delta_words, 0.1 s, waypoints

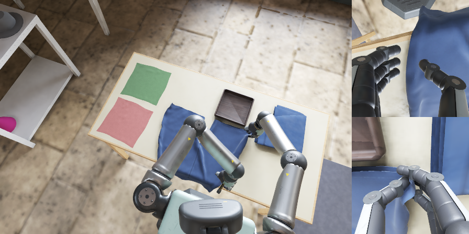R 426 1405 455, -4 100 2, 93 5 -37, 0, tips 0 -9 142, 23 -12 140, 0 6 148, -23 -7 142. L 229 1381 160, 0 100 -1, -77 0 64, 31, tips 0 24 144, 23 -25 146, 0 -25 146, -23 -26 147. Base. Camera 1443, -3 93 38, 100 3 0

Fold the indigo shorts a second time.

R right 0 tipaway 0t500516491i500501500m500482492r500498498 L down 20 cw 1 open 4t500503501i500499500m500500501r500501500 B500500500
